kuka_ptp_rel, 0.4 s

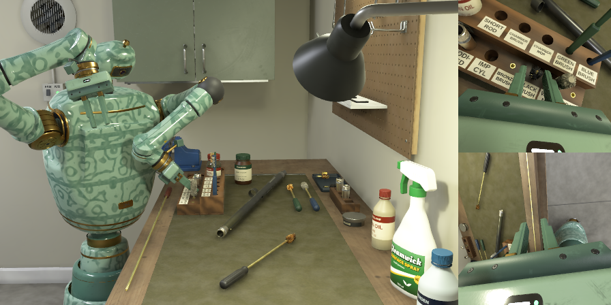R joints 142 55 -89 116 -115 125 -121, 427 -246 1222, 37 0 -93, -61 -76 -24, 24. L joints 122 -1 -119 121 -132 124 -49, 382 111 957, 38 61 -69, 85 -52 1, 31. Torso joints 286. Base. Camera 1545 -929 1397, -68 71 -20, 72 69 -1

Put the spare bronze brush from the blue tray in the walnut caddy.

L: PTP_REL {A1 2.06, A2 -1.93, A3 3.07, A4 -0.53, A5 2.79, A6 1.86, A7 -0.86}
